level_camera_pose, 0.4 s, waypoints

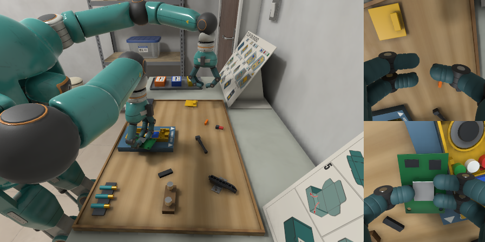R -128 377 477, -1 100 -1, 31 1 95, 19, tips 0 -19 129, 12 17 131, -12 17 130. L 86 314 750, 0 100 0, 93 0 -38, 11, tips 0 15 130, 12 -13 131, -12 -14 130. Base. Camera 430, -1 54 84, 100 2 0
R468594369499600499531501595019t500500500i500500500m500500500 L522579438500600500593500462011t500500500i500500500m500500500 B500500500

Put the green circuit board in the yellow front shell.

R474593384499600499504501600015t500502499i500499499m500498499 L522579438500600500593500462010
